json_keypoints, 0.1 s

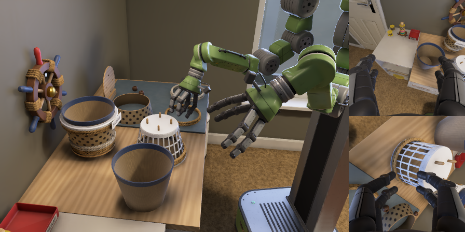R 589 -6 939, 41 34 -85, 65 54 53, 43, tips 18 -30 147, 18 29 146, -18 29 146, -18 -29 146. L 560 471 1176, 79 0 -62, 0 -100 0, 126, tips 18 74 147, 18 -74 147, -18 -74 147, -18 74 147. Base. Camera 762 1099 1613, -11 -84 -53, -99 12 2
{"right": {"points": [540.5, -47.5, 1040.3, 569.0, -23.5, 922.0, 609.7, 10.6, 955.4], "thumb": [18.4, -30.0, 146.6], "index": [18.4, 28.7, 146.3], "middle": [-18.4, 28.7, 146.4], "ring": [-18.4, -28.8, 146.2]}, "left": {"points": [465.7, 471.2, 1249.7, 560.3, 398.2, 1175.9, 560.0, 544.3, 1175.6], "thumb": [18.4, 74.0, 146.6], "index": [18.4, -74.1, 146.5], "middle": [-18.4, -74.1, 146.5], "ring": [-18.4, 74.1, 146.5]}, "base": [0.0, 0.0, 0.000]}

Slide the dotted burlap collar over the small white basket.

{"right": {"points": [533.2, -55.6, 1073.1, 551.2, -39.8, 946.4, 612.8, 11.0, 996.5], "thumb": [18.4, -47.0, 146.6], "index": [18.4, 46.7, 146.3], "middle": [-18.4, 46.7, 146.4], "ring": [-18.4, -46.8, 146.2]}, "left": {"points": [464.8, 470.9, 1250.2, 559.5, 398.0, 1176.3, 559.2, 544.1, 1176.1]}}
